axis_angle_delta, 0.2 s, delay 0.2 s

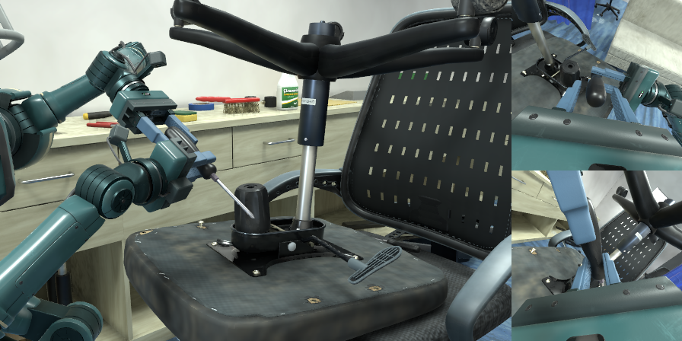R 522 -25 812, 50 87 0, 50 -29 82, 22. L 475 -4 846, 71 -41 -57, -46 -88 5, 56. Camera 667 -841 988, -7 97 -22, 100 7 -1

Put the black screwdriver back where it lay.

right position: 0.0 0.0 0.0; rotation: 0.49 0.87 -0.01 38.0; gripper: 0.0
left position: -0.3 0.2 0.3; rotation: 0.73 -0.38 -0.57 3.5
